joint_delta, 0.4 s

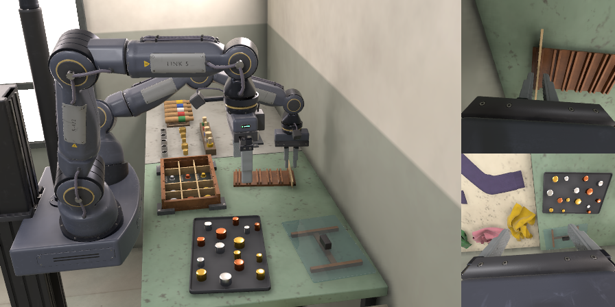R joints -1 10 -10 78 -18 89 -10, 427 -369 364, 0 0 -100, 0 100 0, 110. L joints 0 71 0 38 -21 72 88, 676 201 60, -1 0 -100, -99 15 1, 16. Torso joints 577. Base. Camera 291 -1314 840, 11 90 -43, 99 -13 -3

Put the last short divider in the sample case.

R500501500499500500500500 L504510499501499487498500 B500500500
